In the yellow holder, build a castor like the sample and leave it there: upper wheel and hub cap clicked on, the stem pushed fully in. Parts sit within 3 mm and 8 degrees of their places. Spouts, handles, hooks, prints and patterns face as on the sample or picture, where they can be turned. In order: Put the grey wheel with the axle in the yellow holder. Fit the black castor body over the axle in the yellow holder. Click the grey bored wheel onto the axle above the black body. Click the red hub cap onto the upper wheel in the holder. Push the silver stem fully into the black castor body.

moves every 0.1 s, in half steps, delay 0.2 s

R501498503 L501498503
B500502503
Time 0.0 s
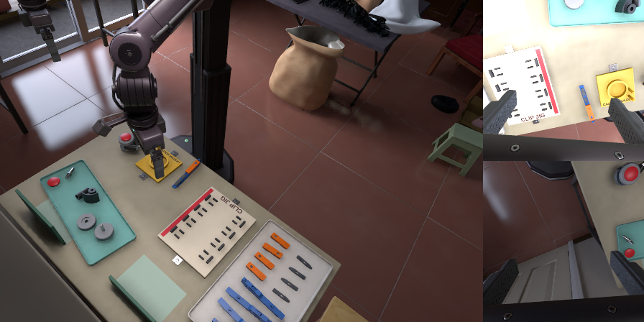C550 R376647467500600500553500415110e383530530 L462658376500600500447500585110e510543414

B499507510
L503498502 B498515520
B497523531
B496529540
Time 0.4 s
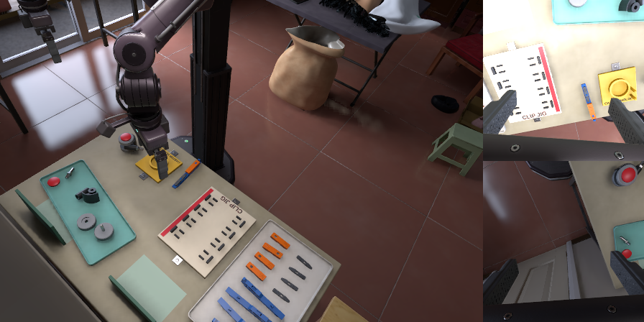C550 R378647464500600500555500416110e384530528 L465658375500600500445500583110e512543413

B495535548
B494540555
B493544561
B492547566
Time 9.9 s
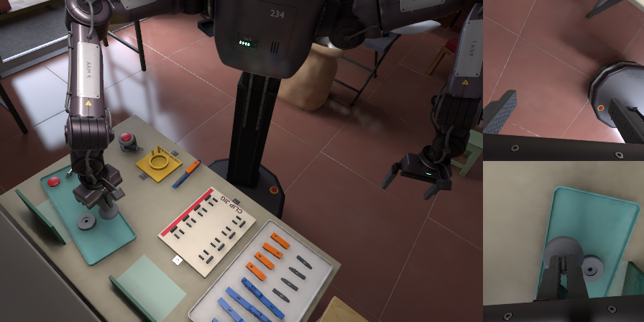C550 R430703369500600500440500420007e424599433 L638678376500600500403500523110e647563437

R546500607501562498500
R546500607500560500500
R545500606500560500500e473506558 Le499502494
R545500606501560498500e476506553
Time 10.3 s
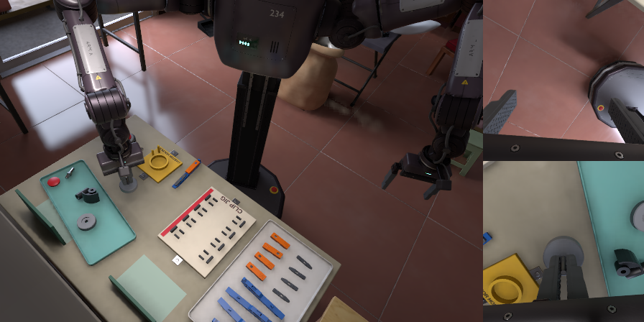C550 R440702392500600500409500458007e411600450 L638678376500600500403500523110e647563436

R545502606501562498500e480510554
R543504600501560498500e486512548
R535516581501546498500e490514534
R523530557501530498500e498514515
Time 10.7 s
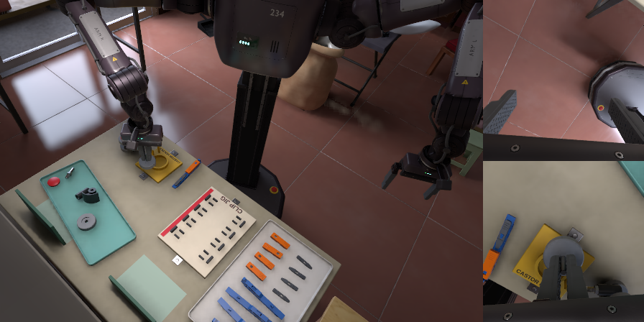C550 R450703415500600500400500503007e406602464 L638678376500600500403500523110e647563436

R511538531500516500500
R504536509
R499522502
R499506502
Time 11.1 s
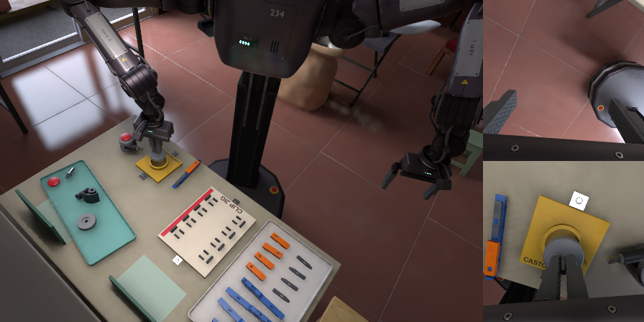C550 R454709426500600500403500523007e404605469 L638678376500600500403500523110e647563436

hold
hold
R502508501
R501516498503500499500
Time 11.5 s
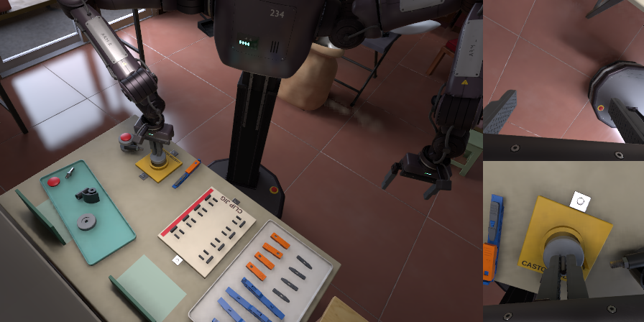C550 R454711425500600500403500523007e405606468 L638678376500600500403500523110e647563436

R500518500
R500516500
hold
hold
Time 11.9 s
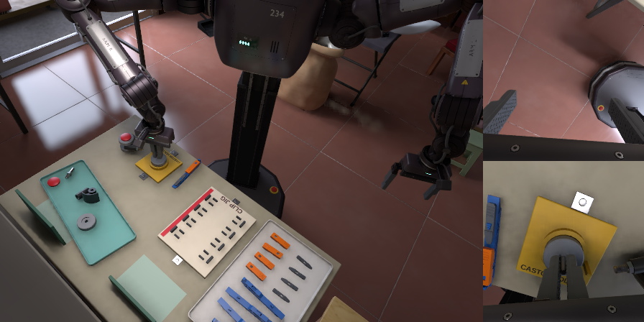C550 R454715425501600501403500523007e405607466 L638678376500600500403500523110e647563436

hold
R499500502498500499513
hold
R500500504500500500500
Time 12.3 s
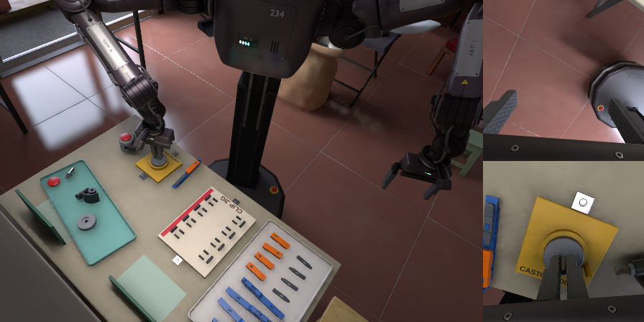C550 R454715425501600501403500523007e405607465 L638678376500600500403500523110e647563436

R501498503
hold
hold
hold
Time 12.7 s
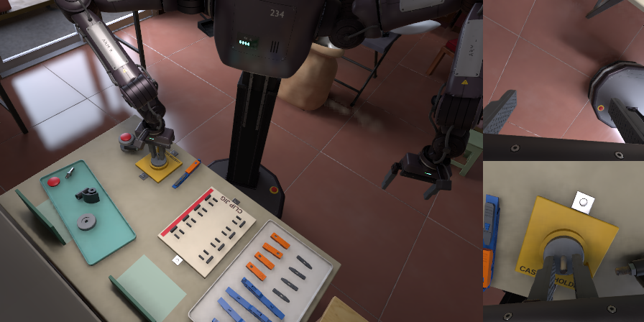C550 R455715425501600501403501523020e405607466 L638678376500600500403500523110e647563436

hold
R499478502
R496456500500502500532
R482442491499518497500
R465442476496536495500
R438464456494558491500
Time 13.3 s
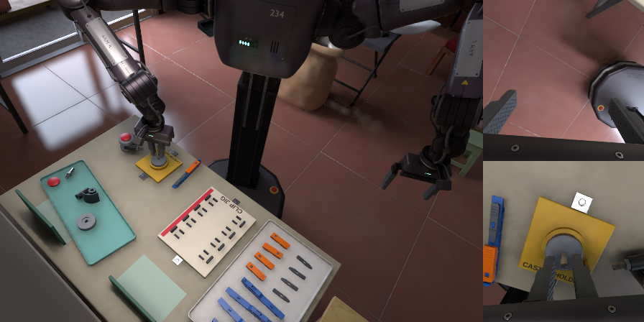C550 R454710425501600501403501523020e405606468 L638678376500600500403500523110e647563436

R414488437491576487500
R403498430489584488500
R401500428487584490500
R401500428484584492500e499498502
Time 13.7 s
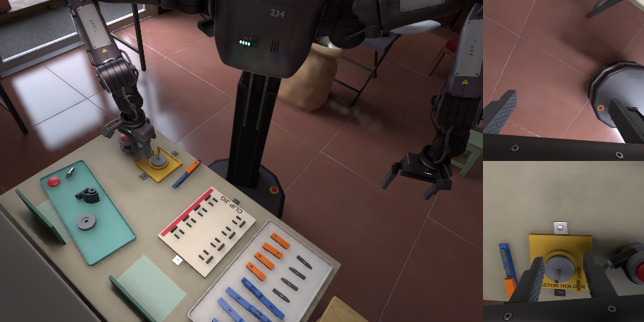C550 R442702415506600495422508561052e403603477 L638678376500600500403500523110e647563436

R403504432484584495500
R417516444488566497500
R437530458491542499500
R456536468493522500500
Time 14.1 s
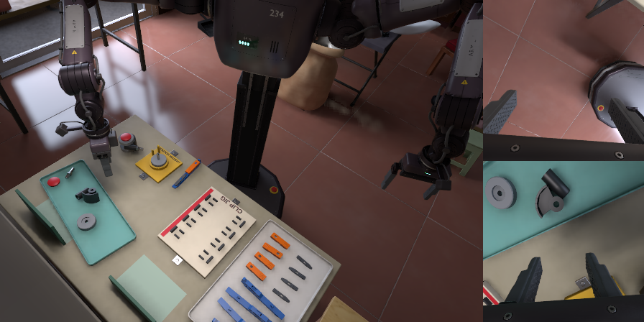C550 R419703398505598480476521595052e403604479 L638678376500600500403500523110e647563436

R474532481497510501500
R490518494
R497504501
hold
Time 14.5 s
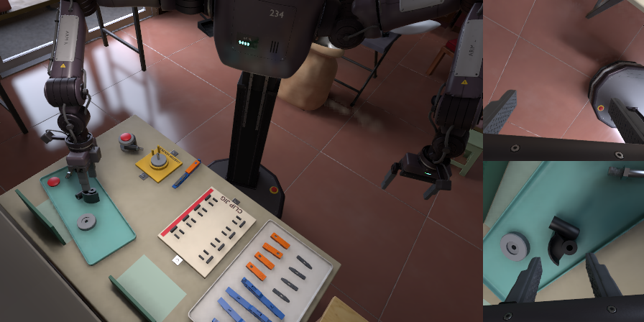C550 R409710391501597475498525597052e404606474 L638678376500600500403500523110e647563436

hold
R502512497
R503526495
R501534494
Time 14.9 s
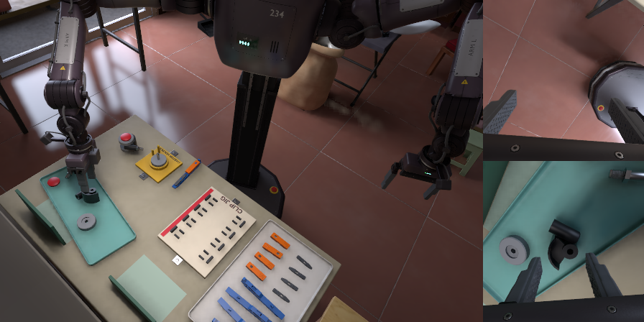C550 R408711391500597475498525597052e404607473 L638678376500600500403500523110e647563436

R503536492
R501532494497500501500
R500524496
R500514500
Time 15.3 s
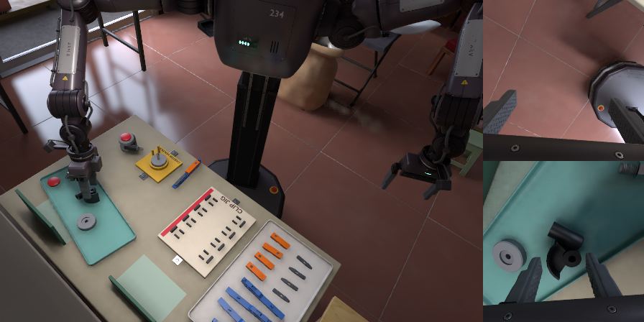C550 R409718389501597475497525597052e405609469 L638678376500600500403500523110e647563436

hold
hold
R499498502500500500478
hold
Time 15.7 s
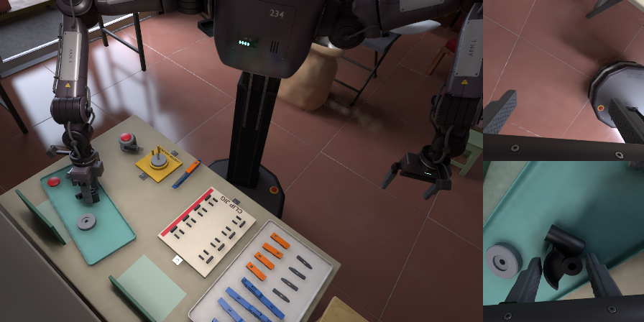C550 R409722388500597474497526597052e405611467 L638678376500600500403500523110e647563436

hold
hold
hold
hold
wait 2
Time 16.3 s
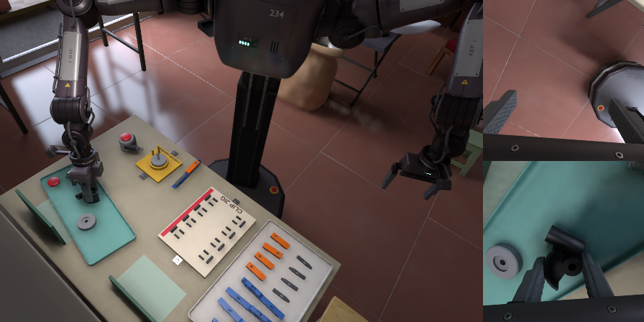C550 R409722388500597474497526597041e405611467 L638678376500600500403500523110e647563436

R501478503
R504452505e495478508
R515430514500504500500
R528420527503512499500
R537438535507540497500
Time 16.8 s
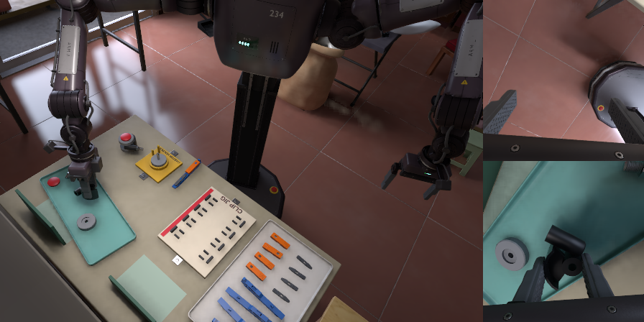C550 R409715388500597474498526597041e405608469 L638678376500600500403500523110e647563436

R541466540510568495500
R552486549513580494500
R564496556513582494500
R571500563511584493500e504502479
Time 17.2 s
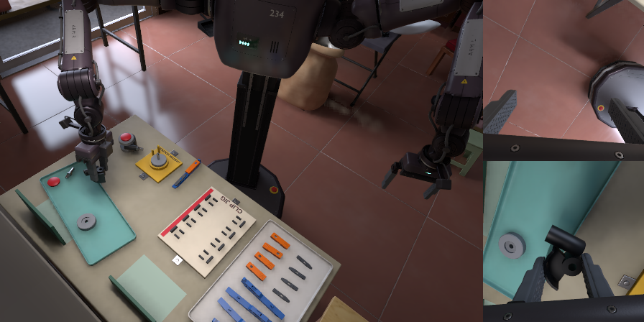C550 R418703396494598481534520592041e403605475 L638678376500600500403500523110e647563436

R574500567510584492500e501500484
R575500568506582490500e504502486
R576500567506582487500e500506496
R572500562506582487500
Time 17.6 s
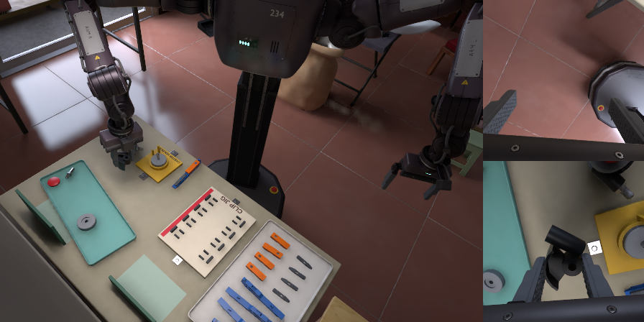C550 R434703410491599493583511554041e404605473 L638678376500600500403500523110e647563436

R567502556505576489500
R550508541503554492500
R529512525501534494500
R513510513
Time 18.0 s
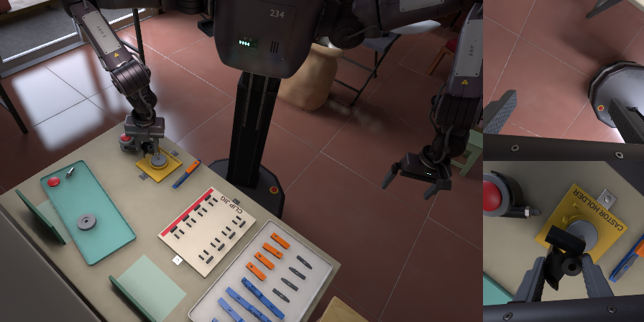C550 R449704423497600500600503500041e404607472 L638678376500600500403500523110e647563436

R502504504498504499500
R499500502
hold
R499500502500500500500
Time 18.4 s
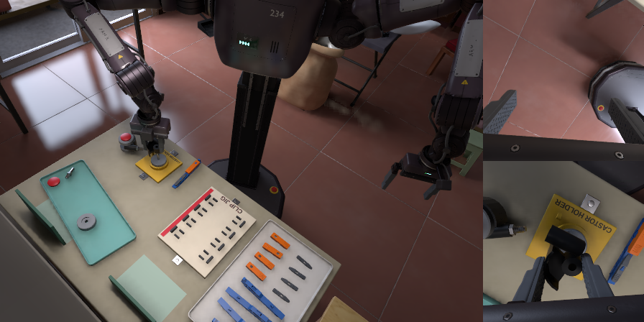C550 R452706425499600501599501489041e404609473 L638678376500600500403500523110e647563436

R499506502
R501514503
R499518502
R499518502
R499524502
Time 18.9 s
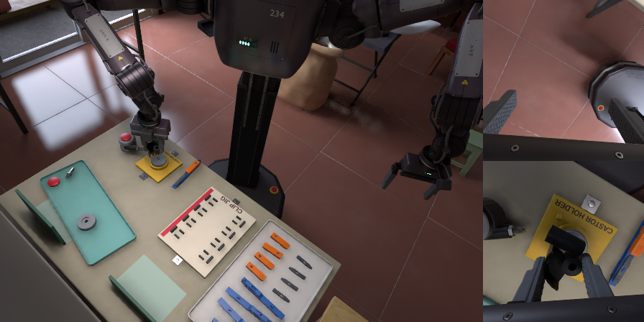C550 R452707425499600501599501489041e404609472 L638678376500600500403500523110e647563436

R501530503
R501528503
R499522502
R499510502
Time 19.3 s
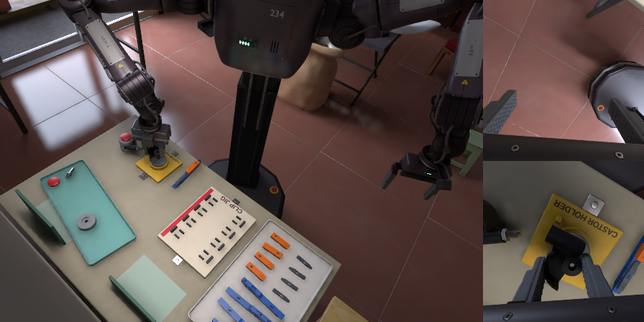C550 R452713425499600501599501489041e404611471 L638678376500600500403500523110e647563436

R499502502
hold
hold
R499498502500500500513
hold
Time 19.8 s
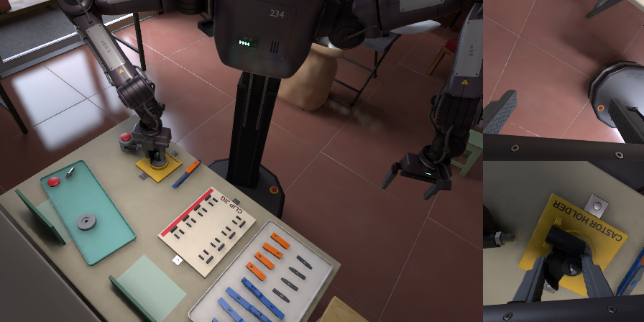C550 R452716425499600501599501489041e405612471 L638678376500600500403500523110e647563436

hold
hold
hold
R501500503
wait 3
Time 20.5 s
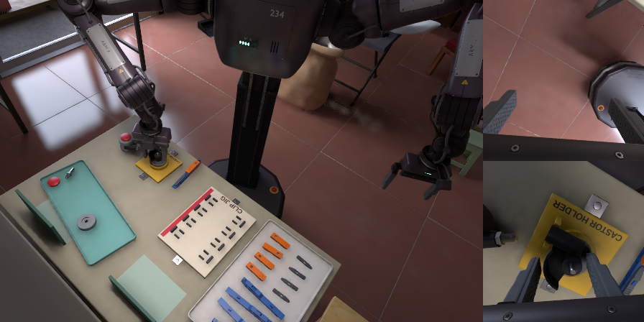C550 R452716425499600501599501489054e405612470 L638678376500600500403500523110e647563436

R499480502
R498458499500500500513
R491442492500492500500
R481438478500478500500e497472501
R463458451500450500500
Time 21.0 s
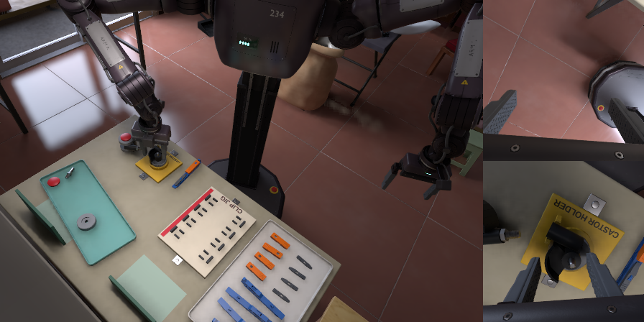C550 R452711425499600501599501489054e404611472 L638678376500600500403500523110e647563436

R445484426500424500500
R438498411500416500500
R433500406500416500500
R432498408500416500500e517492442
